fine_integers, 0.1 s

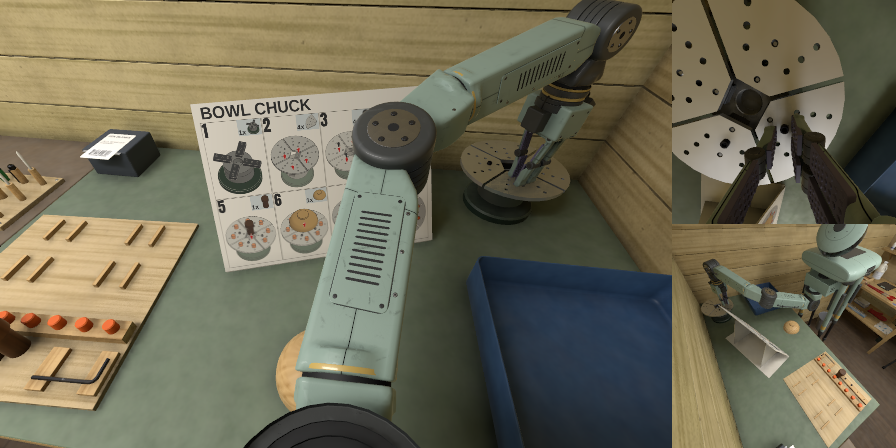R 726 -389 975, 0 1 -100, -94 -34 0, 16. Base. Head -2 45. Camera 237 -3 1331, 71 -2 -71, -3 -100 0
72610,-38927,97464,-25687,18017,78,1589,0,0,0,-345,7846

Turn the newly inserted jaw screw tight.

72307,-39064,97484,-29453,10863,90,1593,0,-3,0,-367,7859
